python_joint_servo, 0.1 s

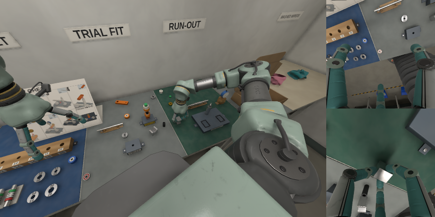R joints 91 66 -117 113 -122 78 38, 407 -374 42, 0 0 -100, -98 21 0, 26, tips 0 -18 144, 21 10 146, -21 10 145. L joints 107 36 -90 108 -114 117 -57, 455 151 292, 0 0 -100, 0 -100 0, 142, tips 0 82 147, 71 -41 147, -71 -41 147. Torso joints 361. Base. Camera 92 -46 615, 57 -38 -73, -55 -83 0
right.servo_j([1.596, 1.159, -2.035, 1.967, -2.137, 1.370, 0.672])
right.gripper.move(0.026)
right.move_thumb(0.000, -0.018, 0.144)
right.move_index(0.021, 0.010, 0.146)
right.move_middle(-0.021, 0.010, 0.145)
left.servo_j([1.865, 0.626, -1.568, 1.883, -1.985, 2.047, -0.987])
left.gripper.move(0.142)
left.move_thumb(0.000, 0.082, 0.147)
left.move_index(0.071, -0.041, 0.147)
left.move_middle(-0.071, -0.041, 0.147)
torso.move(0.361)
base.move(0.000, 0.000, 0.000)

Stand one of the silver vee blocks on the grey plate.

right.servo_j([1.599, 1.156, -2.033, 1.959, -2.132, 1.372, 0.665])
right.gripper.move(0.011)
right.move_thumb(0.000, -0.013, 0.142)
right.move_index(0.008, 0.005, 0.140)
right.move_middle(-0.008, 0.005, 0.140)
